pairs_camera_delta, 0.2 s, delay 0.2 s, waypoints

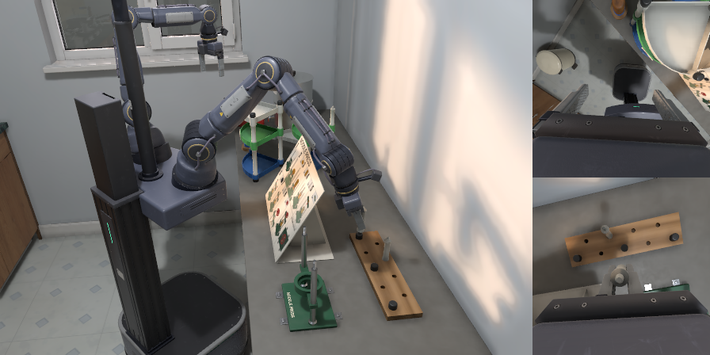R 277 134 1272, 38 81 45, -2 49 -87, 17. L -226 -445 1806, 3 87 49, 71 33 -62, 110. Base. Camera 936, -3 -87 -49

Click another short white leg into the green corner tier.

R: position x=-28 y=-80 z=+58 rotation rx=-0.2 ry=-6.9 rz=-3.0 grip=-17 | L: position x=+0 y=+0 z=+0 rotation rx=+0.0 ry=+0.1 rz=-0.1 | base forward=+0 left=+0 turn_left=+0.0
